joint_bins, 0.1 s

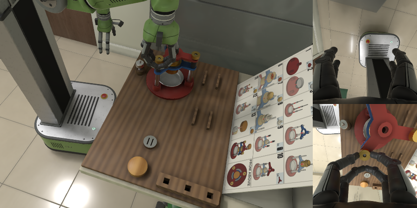R joints 11 -7 64 56 118 151 108, 509 -282 1030, 0 0 -100, 100 -2 0, 21, tips 17 -18 146, 18 18 146, -18 5 141, -18 -5 141. L joints -16 -34 11 88 159 77 -96, 209 161 696, 0 0 -100, 0 -100 0, 126, tips 18 74 147, 18 -74 147, -18 -74 147, -18 74 147. Torso joints 831. Base. Camera 535 -793 1526, -2 58 -81, 99 12 6

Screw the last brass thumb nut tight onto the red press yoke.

128 128 127 129 127 129 131 12 128 128 128 128 128 128 128 128 128 128 128 128 128 128 128 128 128 128 128 255 128 128 128 128 128 128 128 128 128 128 128 128 128 128 128 128
